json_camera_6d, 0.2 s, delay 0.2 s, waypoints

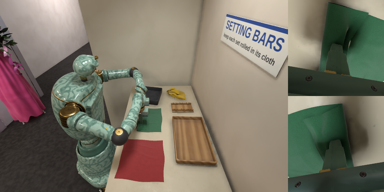R -21 190 1053, 6 82 57, -99 -1 11, 0. L -12 124 1150, 5 83 56, 100 1 -9, 0. Base. Camera 786, -5 -82 -57
{"right": {"position": [-0.021, 0.190, 1.053], "rotation": [-0.091, 0.574, -0.814, -0.994, -0.007, 0.106], "gripper": 0.000}, "left": {"position": [-0.012, 0.124, 1.150], "rotation": [0.077, -0.565, 0.822, 0.996, 0.005, -0.090], "gripper": 0.000}, "base": [0.000, 0.000, 0.000]}

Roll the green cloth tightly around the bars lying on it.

{"right": {"position": [0.011, 0.175, 1.035], "rotation": [-0.089, 0.571, -0.816, -0.995, -0.016, 0.098], "gripper": 0.018}, "left": {"position": [0.023, 0.103, 1.140], "rotation": [0.077, -0.566, 0.821, 0.996, 0.012, -0.085], "gripper": 0.022}, "base": [0.000, 0.000, 0.000]}
